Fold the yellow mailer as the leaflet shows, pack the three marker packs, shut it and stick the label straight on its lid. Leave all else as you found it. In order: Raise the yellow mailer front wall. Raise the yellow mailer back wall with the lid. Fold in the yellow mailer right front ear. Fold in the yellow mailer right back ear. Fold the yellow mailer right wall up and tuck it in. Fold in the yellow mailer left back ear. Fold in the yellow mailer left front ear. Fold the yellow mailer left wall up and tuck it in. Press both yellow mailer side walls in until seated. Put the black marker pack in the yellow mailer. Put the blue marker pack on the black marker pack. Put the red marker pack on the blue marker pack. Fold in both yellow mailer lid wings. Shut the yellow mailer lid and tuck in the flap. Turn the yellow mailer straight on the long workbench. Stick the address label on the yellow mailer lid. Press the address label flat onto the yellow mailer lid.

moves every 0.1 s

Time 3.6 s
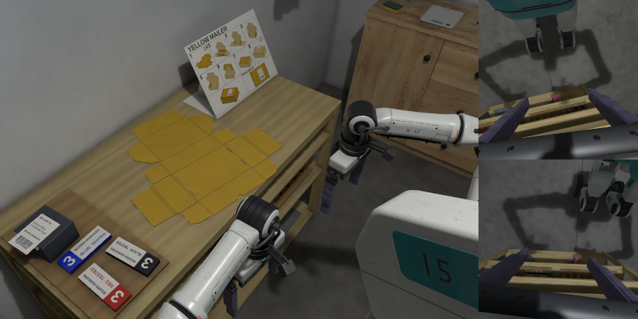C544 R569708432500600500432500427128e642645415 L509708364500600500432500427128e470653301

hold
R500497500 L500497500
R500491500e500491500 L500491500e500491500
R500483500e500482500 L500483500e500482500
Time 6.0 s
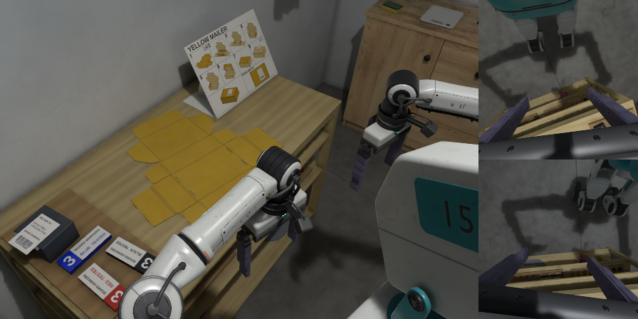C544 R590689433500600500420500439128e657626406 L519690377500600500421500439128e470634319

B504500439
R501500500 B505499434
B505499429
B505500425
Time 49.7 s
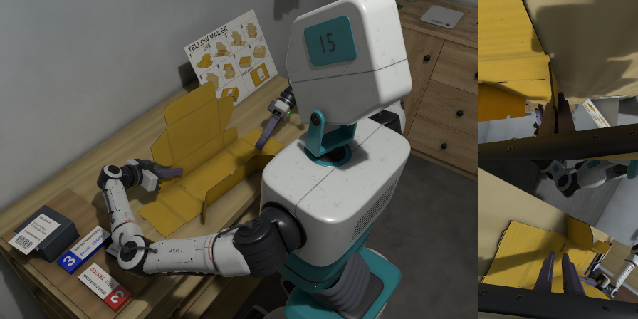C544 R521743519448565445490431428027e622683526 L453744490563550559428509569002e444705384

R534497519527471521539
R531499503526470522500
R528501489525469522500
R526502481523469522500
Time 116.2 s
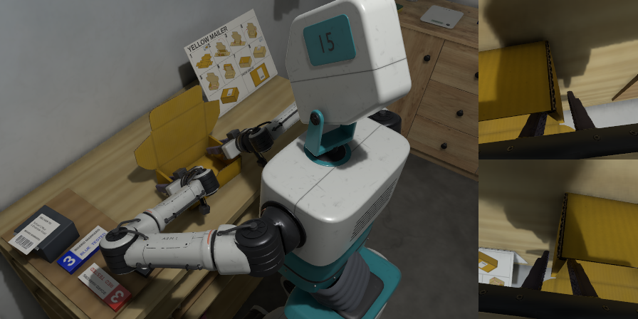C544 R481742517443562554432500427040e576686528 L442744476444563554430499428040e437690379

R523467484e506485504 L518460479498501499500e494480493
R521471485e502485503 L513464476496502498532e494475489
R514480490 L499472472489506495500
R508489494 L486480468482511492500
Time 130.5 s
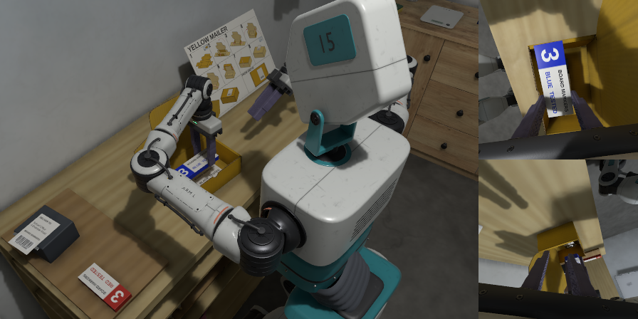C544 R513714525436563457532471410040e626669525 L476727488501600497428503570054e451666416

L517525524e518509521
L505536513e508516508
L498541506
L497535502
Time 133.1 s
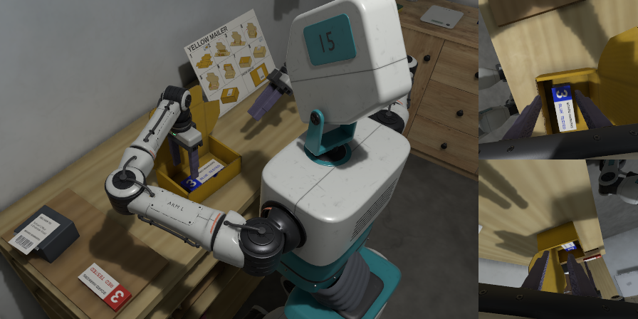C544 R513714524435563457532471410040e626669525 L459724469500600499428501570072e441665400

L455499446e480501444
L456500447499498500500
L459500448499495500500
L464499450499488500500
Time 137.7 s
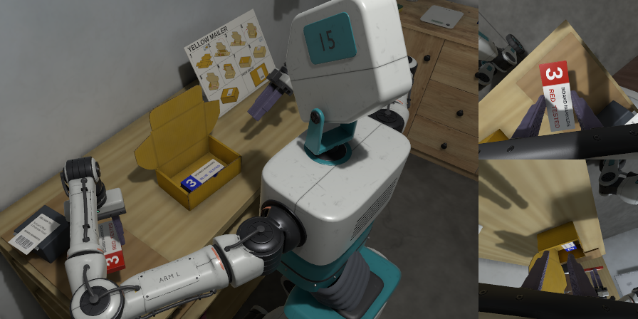C544 R513714524436563457532471410040e626670525 L418723406501600498404500473054e441668335

L515500540501540499500e488496531
L515500540501540499500
L516500541501540500500
L517500541501539500500
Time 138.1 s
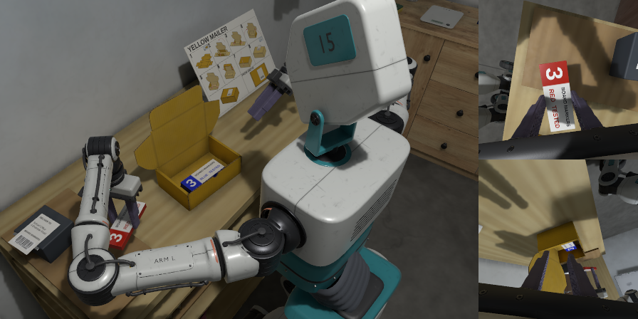C544 R513714524436563457532472410040e626670525 L425724424500600498406501534054e436667349

L518500541501537499500
L523500543501530499500
L529501546501521500500
L536502548500512501500e501495548
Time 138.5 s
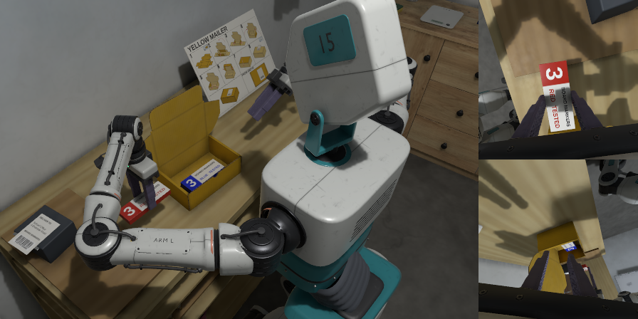C544 R513714524436563457532471410040e626670525 L437724443501600498427502568054e434667367

Re500498501 L541503549500505500500
L543502550501501500500
L544502550
L544502551
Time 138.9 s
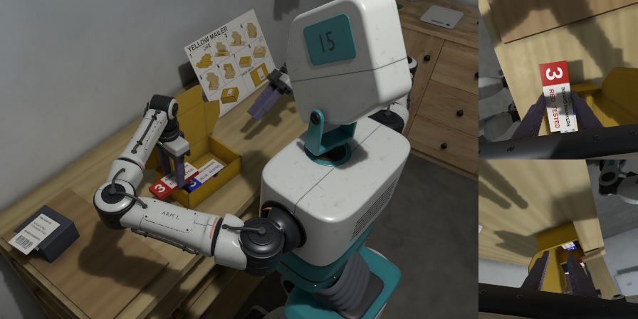C544 R513714524436563457532471410040e626670525 L456725465500600498428502570054e437666391

L543503550
L540506547
L534511541
L519524526e516510524
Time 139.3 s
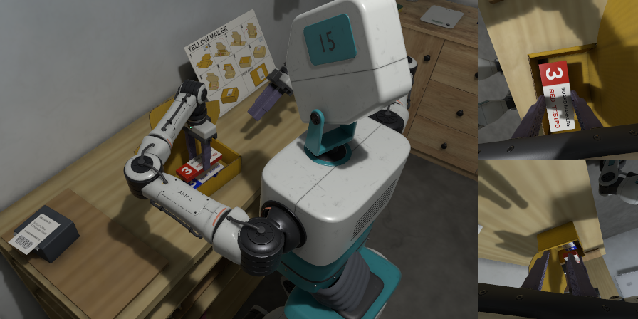C544 R513714525436563457532471410040e626670525 L472729484501600498428502570054e448667413

L503536512e506513509
L496535504e500515500
Re500499501 L498526501
L499513500
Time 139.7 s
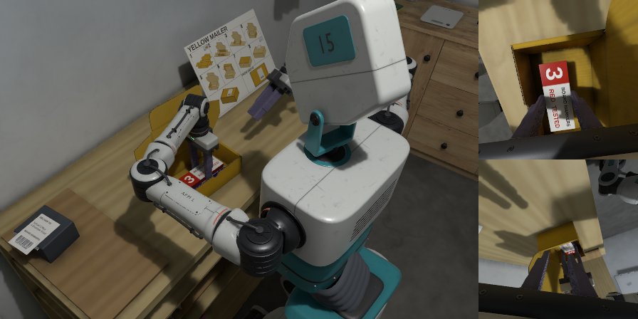C544 R513713524435563457532471410040e626670525 L471741486500600499428501570054e450673415

hold
L500505499
hold
L499505499499500499518
hold
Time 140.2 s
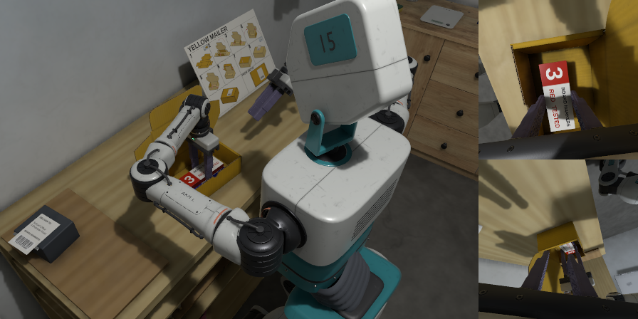C544 R513714524435563457532471410040e626670525 L471742486500600499428500570054e450672415

L499504499
hold
hold
L500499500
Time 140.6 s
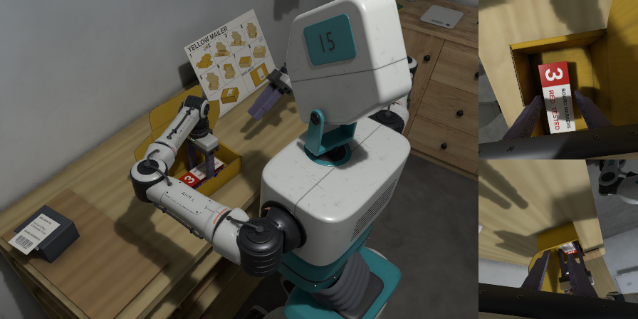C544 R513714524435563457532471410040e626670525 L471743486500600498428501570072e450673415

L500496500
L501479499
R500499500501500500520 L501461498500500500488
R498495499503498498500 L497453495
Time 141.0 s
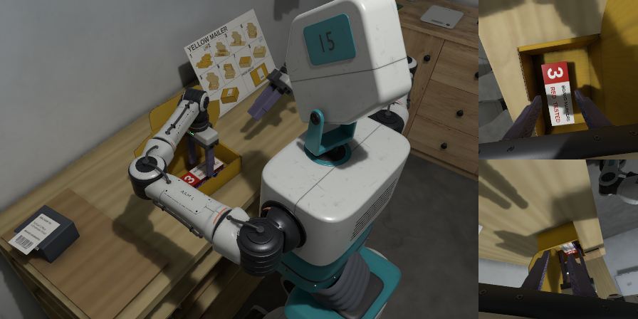C544 R513714524436564458532472409040e626670525 L471734486500600499428501570072e450669415

R496490497506496495500 L491454490501500499500
R493484494510494492500 L481455482502500498500
R491479492514492490500 L474456475502500497500
R490476493517490489500 L471457472502500497500
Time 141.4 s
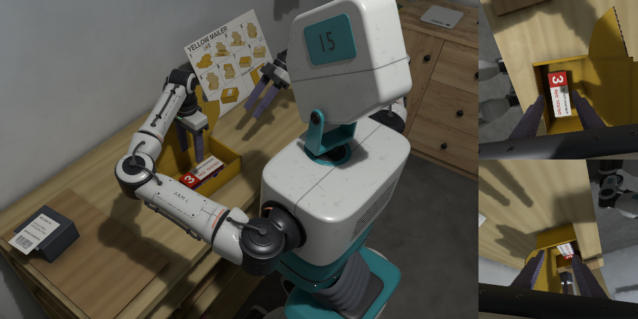C544 R511707522447576462538481409060e619665528 L464714478503600501428501570060e444661406

R490475494517490488500e462473507 L470459473501500498500
R487476495517489488500e457469504 L469461477501500499500e493477474
R481478498518488488500e449468500 L468466482501500500500e496475478
R470484504519486486500e434468495 L464476494501500502500e501481491
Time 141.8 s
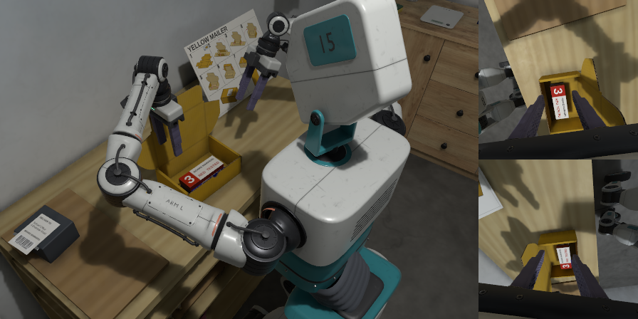C544 R505697520467592477551497414060e600653530 L451697468505600504428500570060e441652394

R459490510520485485500e422471487 L461487506500500504500
R451494515521484484500e414475475 L458494515499500507500
R451495516520485485500e417480465 L461497518499500508500
R469496509513490491500 L476499512
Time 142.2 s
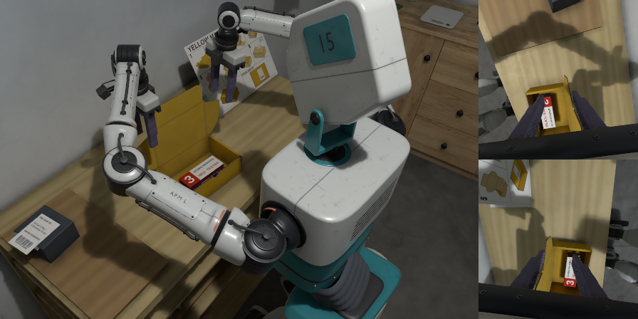C544 R485693526493600501570506429060e563641520 L433692473497600503429495570060e444648399

R489499503 L492500505
hold
L501500501
hold
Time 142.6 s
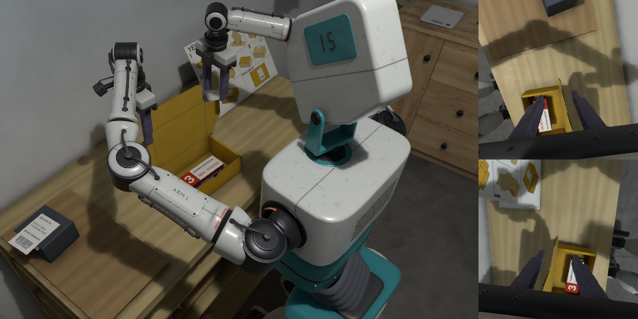C544 R483692527495600505572507431060e559641517 L431692474495600503429494570060e445648401

hold
R498515505498500499470 L498515504499500499470
R497530508497499497460 L497530508497501498460
R496536507498499498460 L497537507498501498460
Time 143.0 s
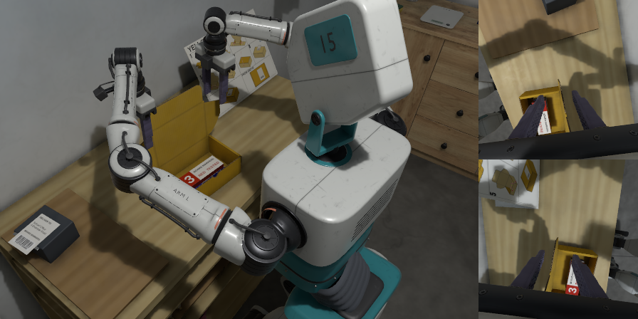C544 R482699528497600503573504432060e557644518 L431699476497600501429497570060e445651403

R498531503500499499460 L499531503500500499460
R500517500500500500500 L500517499500500500461
R501506499500503500460 L501505499500498500500
R504501497500515501478e506496502 L504501497500485501500
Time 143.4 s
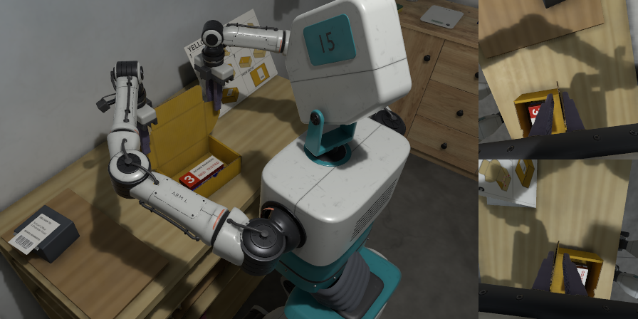C544 R481707529498600502572503431020e557649519 L430707476498600501428498570020e444656403

R507500492501529501500e508492502 L508500494500470501500e497497493
R508499487501540500500e506492500 L513500493500460501500e497496493
R507500484500545500500e503493499 L516500494500456500500e498497495
R504501484499547500500e500494498 L517501496500454500500e500498499
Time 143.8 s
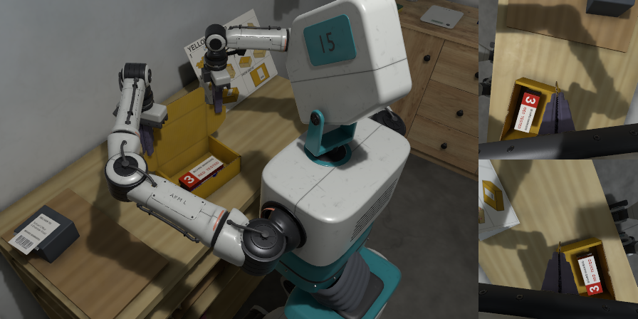C544 R484708524499600504526504403002e560646520 L435708474496600500402496522002e443655400

R501501483499548500500e496494496 L517501499499453499500e502498504
R498501483499548499500e493494494 L517501502499452499500e504498507
R496501484498547499500e492495493 L517501504499452499500e505498509
R494501485497547500500e491497493 L515501507499453498500e505499510
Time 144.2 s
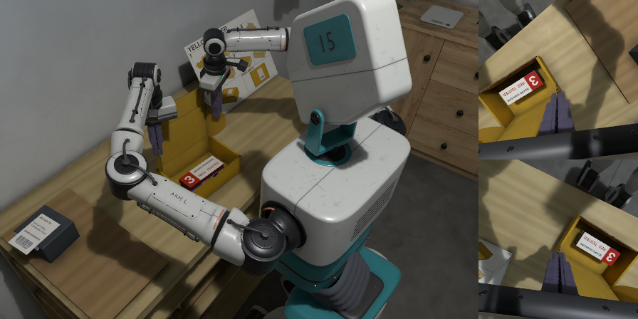C544 R484708517500600502456502410002e559643518 L442708474498600499412498452002e443654401

R493502486497544501500e495497496 L514502508501457498500e503500506
R500507488503527506500e512494504 L513507500506474503500e494501488
R510513488509508511500e529491511 L513513491510492509500
R515516488512499513500 L513516486512501512500
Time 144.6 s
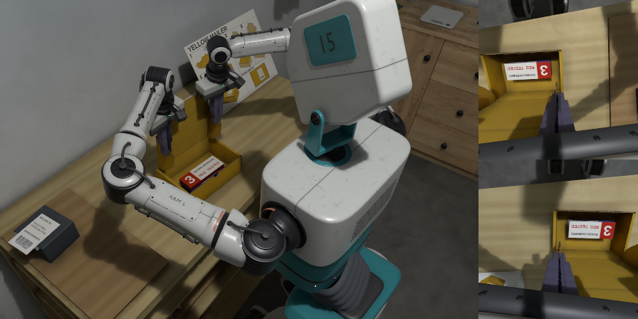C544 R484709511490599509424498436002e564640519 L448709474491599508438501421002e441653396

R515518489512497513500 L512518486512503512500
R512520491512498512500 L510520488511503513500
R510522493512498511500 L508522489511502513500
R509524494513498511500 L506524491511502513500
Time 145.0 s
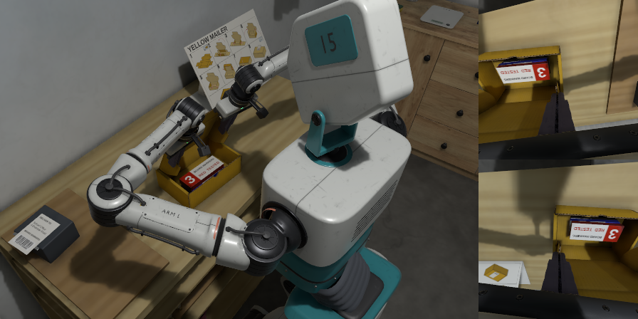C544 R489715507468590530426496432002e574637522 L453715469469591530435503424002e437656384

R509524495513498511500 L505525491510502513500
R509523494513498511500 L505524491511502513500
R508521494512498510500 L505521492510502512522
R505513496507499506500e488507499 L503514495506501507500e499508501
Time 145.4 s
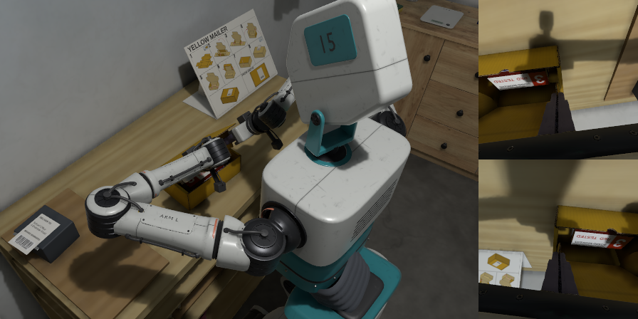C544 R493724504451573547429497429002e571640522 L456723466452574546432502427002e436662382

hold
L499503499
hold
hold
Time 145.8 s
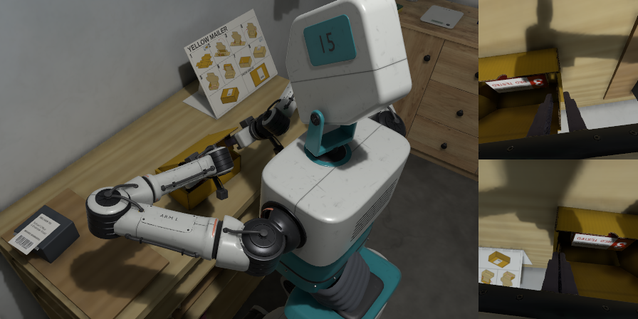C544 R493724504449572548429498429002e570640522 L456725465451573547432502427024e436662382

L502497499
L511484490499501500500
L516471479498502500476
L499471472496502493500
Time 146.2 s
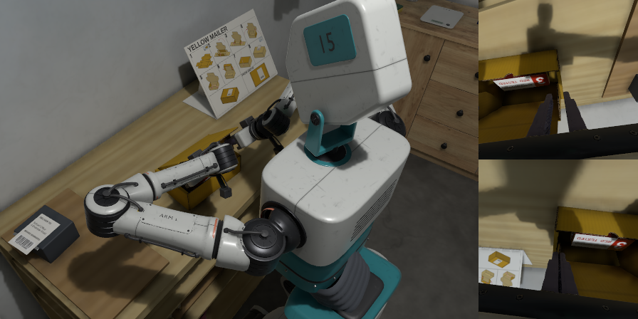C544 R493724504449572548430497429002e570640522 L460718461452574547431501428024e436658380

L480476473494501485500
L479469491494501482500
L492460513494502483500e504482493
L510465527495502485500e504481522
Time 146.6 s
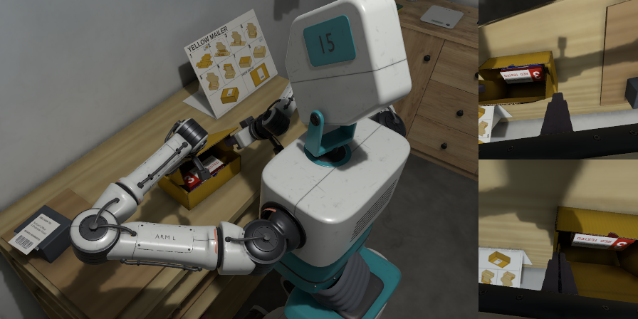C544 R493724504449572548429498429002e570640522 L454704456472587541431512429000e436653364

L524476532496502486500e504486536
L536490535496502486500e506491544
L543499536497502487500e508495546
L544508530498502489500e507501538
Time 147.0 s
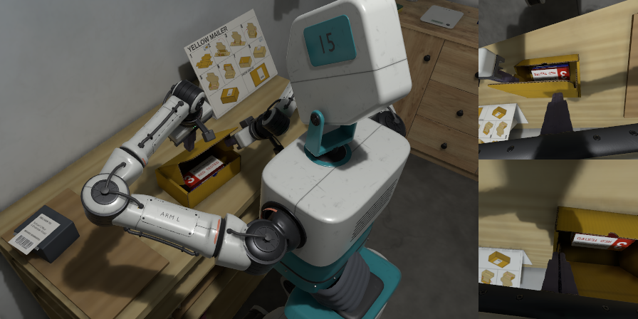C544 R493724504449572548429498429002e570640522 L468698471493593536432522430000e438648382

R501503500499500499522 L539513521498502490500
L523510511499501494500
L508504504
hold
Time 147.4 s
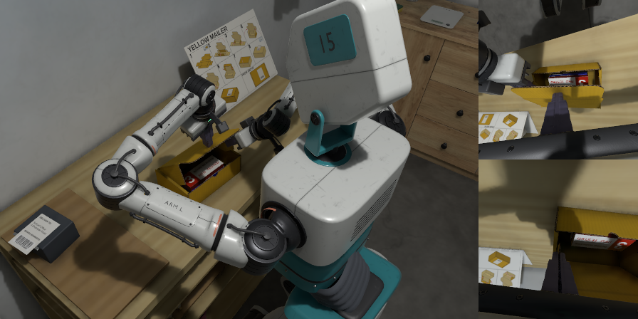C544 R493725504449572548430498429005e570640522 L479701477501594534433526431000e440650390

hold
hold
R501497498
R511483490
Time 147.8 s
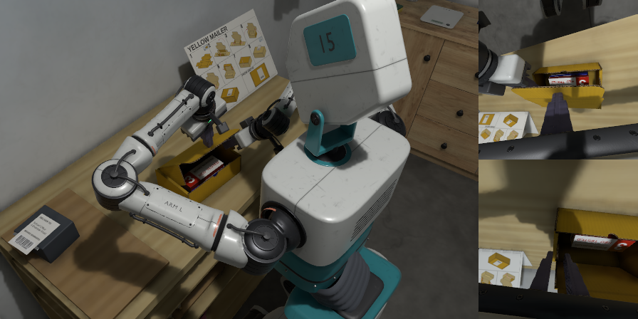C544 R493725503450572547429497429024e570640522 L479701477502594534433527431000e440650390

R522472485500497498500e519478495
R531482503498490491500e549480502
R535499525495483485540e577497510
R524507529494476485540 L502503499500500499500
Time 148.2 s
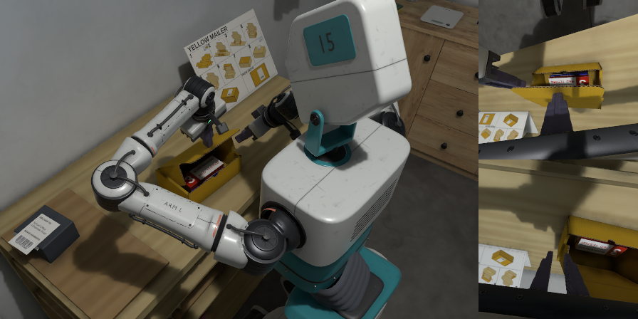C544 R506718505453580538440503420024e590634523 L479701477502594535433527431000e440650390

R508508520497471487540 L505506497501500498500
R498508516500468488540 L506507496501500497500
R496509515501467488540 L506508495501501497500
R497509515500466488540e502520508 L507508496501501497500
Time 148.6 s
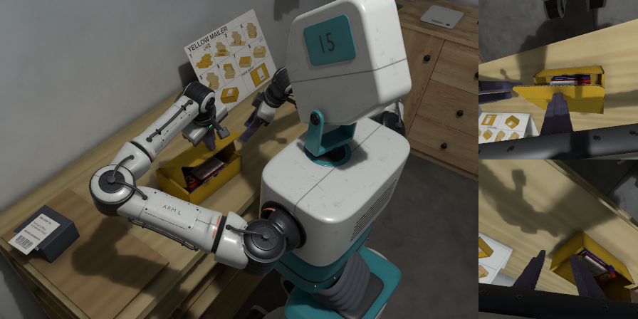C544 R507722513457589514483508402064e604640525 L481704475505593536434530431000e439652388

R494509512500465489500e494528511 L508509496501501496500
R487512506499461491500e479528511 L509511496501500495500
R478514498499457492500e462521508 L510513494502500495500
R470516491498454494500e449517504 L511514494502501495500
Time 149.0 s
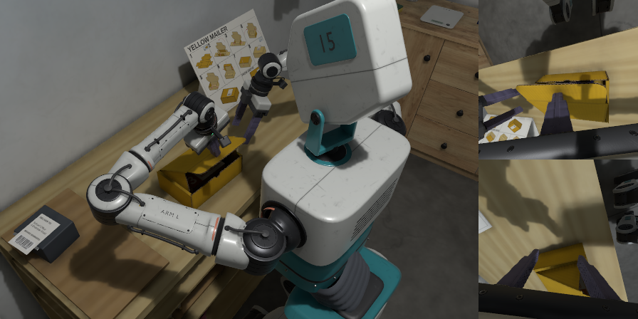C544 R501726516470595490541504409085e595651530 L485708473511592538435536433000e437656385

R469515488497459497500e449516500 L511513495501501495500
R482508492498477499500 L506508498501501497500
R495502498500493501500
L501500500
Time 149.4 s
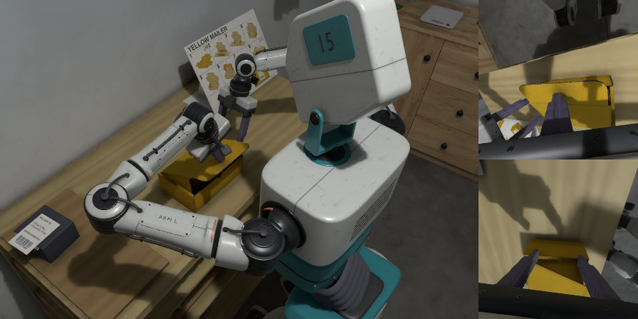C544 R493730512479595477572499431085e581655530 L488712472516590540436540434000e436659383

hold
R500500501501500500500
hold
R499506498500497500500
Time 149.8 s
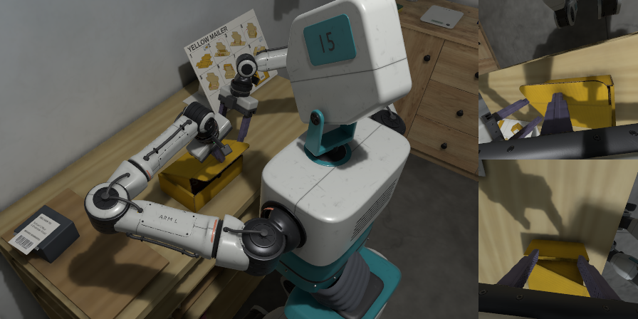C544 R493730512479595478572500431085e582655530 L488712472516590539436540434000e436659383

R497513496500493500500
R497516496500494500500 L510504503500497499500
R499515498 L524508508501493497500
R501514500 L533517509502495495500
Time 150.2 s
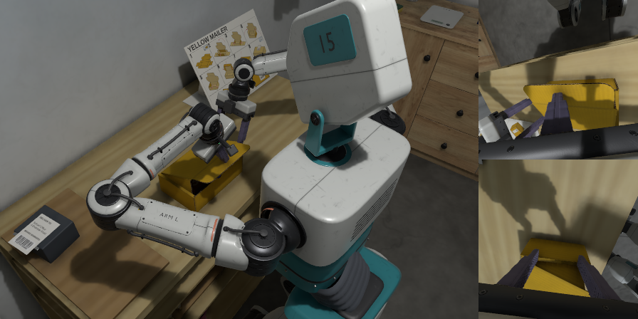C544 R492734511480595475577500436085e579658530 L493713473516590541440541431000e437659387

L535526509501499494500
L530537508500501495500
L525547508500501496500e506525519
Re499502500 L518550506500501498500e505525515
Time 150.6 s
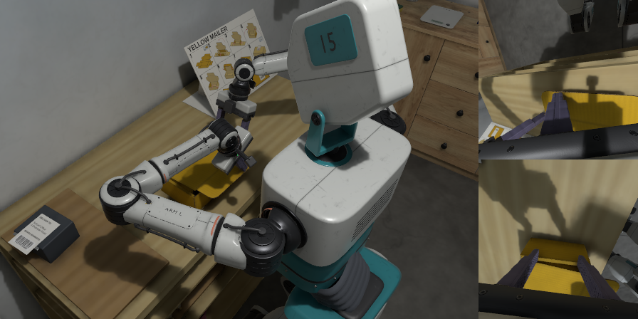C544 R492734511479594475577500437085e580659530 L507729477522588541444546431000e439668396

R501513500 L511547505e505524511
L506538504
L502530502
L497512502
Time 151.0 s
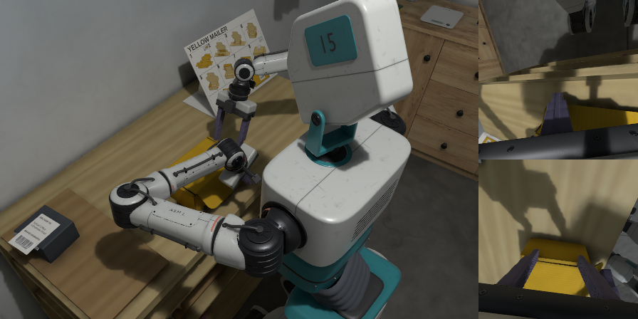C544 R492734511479594475577500437085e580658530 L510745478522588541443546432000e441677399

L493493505
L489481508
L486474511
L482472514
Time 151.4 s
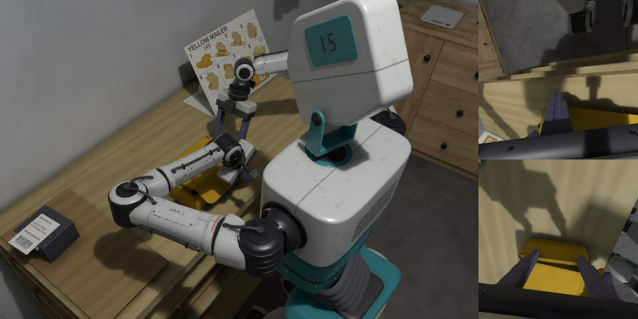C544 R492734511479594475577500436085e580658530 L509740479523588541443546432000e440674399

L480474516
L477480515498500501500
L476487511493501502500
L473494507490501504500
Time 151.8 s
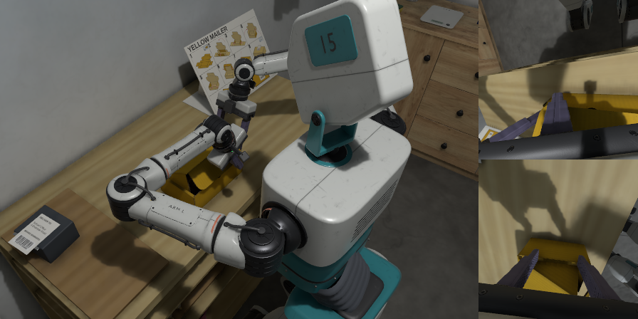C544 R492734511479594475577500436085e579658530 L501731484522591536442542430000e441669400

L472498505488501506500e508486515
L477505501488501506500e509488516
L485512497490501505500
L491512496494500503500
